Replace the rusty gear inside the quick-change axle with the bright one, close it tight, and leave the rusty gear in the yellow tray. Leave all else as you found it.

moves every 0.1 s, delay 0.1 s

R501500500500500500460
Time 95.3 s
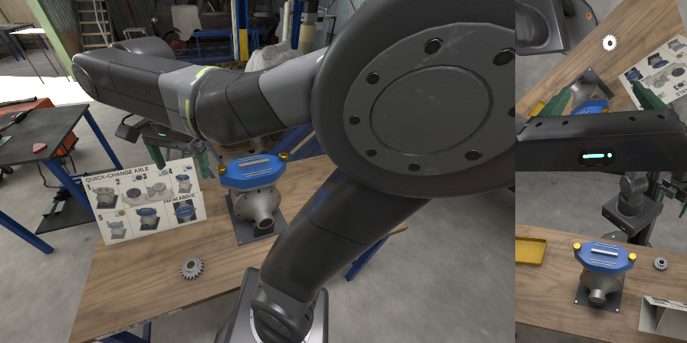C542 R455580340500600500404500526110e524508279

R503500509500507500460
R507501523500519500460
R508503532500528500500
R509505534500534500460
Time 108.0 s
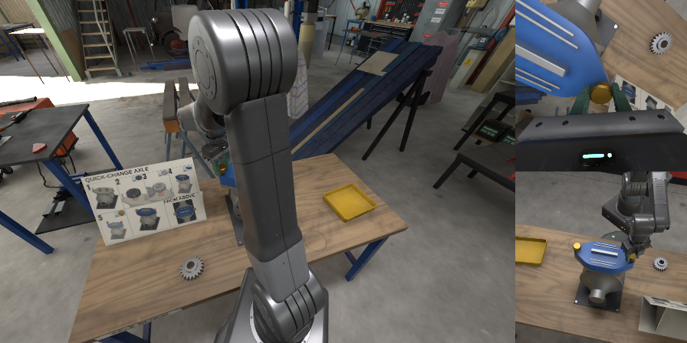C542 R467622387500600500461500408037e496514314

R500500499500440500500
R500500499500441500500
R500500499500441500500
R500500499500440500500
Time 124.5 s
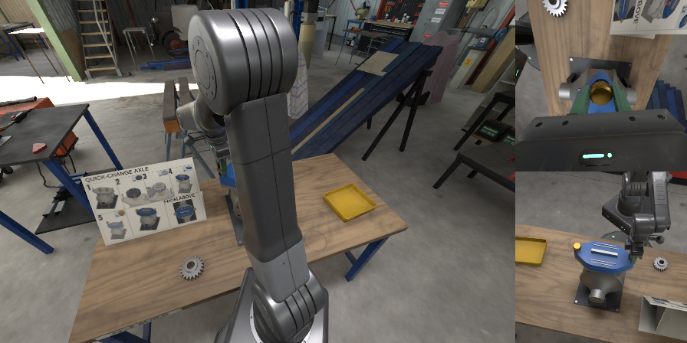C542 R467622387500600500434500575037e496514314

R501499499500440500500
R501499499500440500500
R501499500500441500500
R500499500500441500500
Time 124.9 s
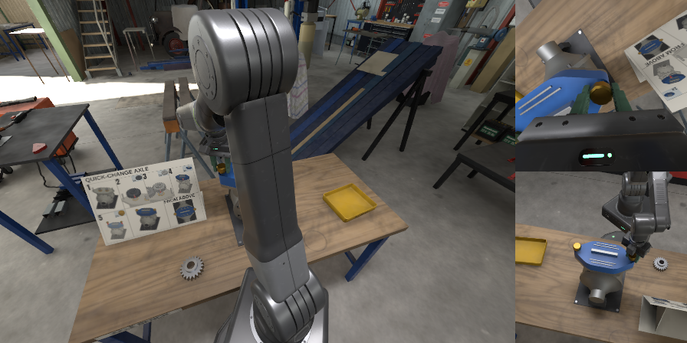C542 R467622387500600500400500495037e496514314

R500499500500440501500
R500499500500440501500
R500499499500441500500
R500499499500441500500
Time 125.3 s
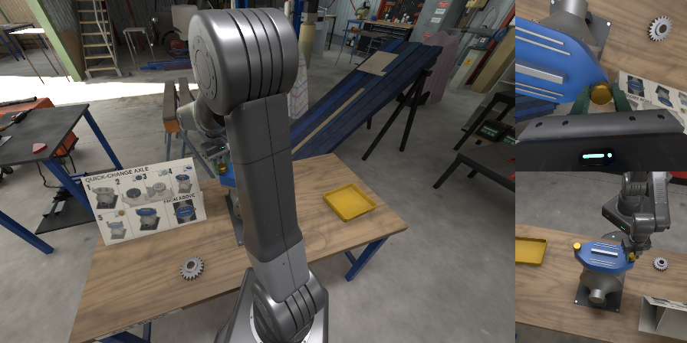C542 R468622387500600500441500419037e496514314

R500499499500440500500
R500499499500440500500
R500499499500441500500
R500499499500441500500
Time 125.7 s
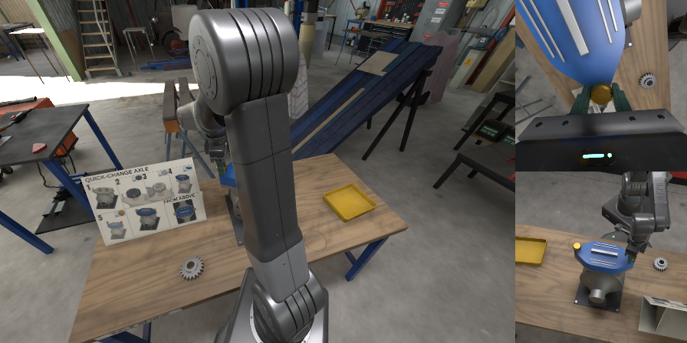C542 R468622387500600500527500404037e496514314

R500499499500441500500
R500499498500441500500
R500499498500440500500
R500499498500440500500
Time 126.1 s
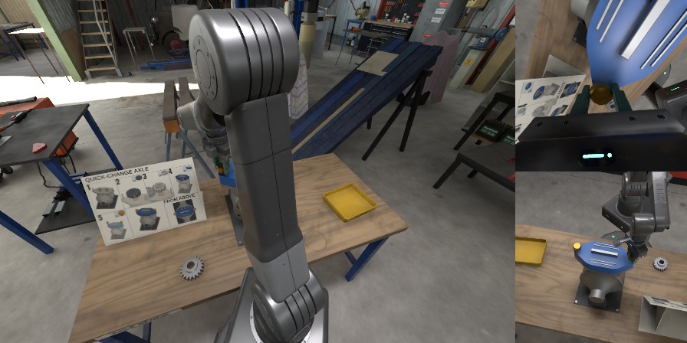C542 R467621387500600500592500461037e496514313

R500499498500441500500
R500499498500445500500
R500496498500465500500
R501492498
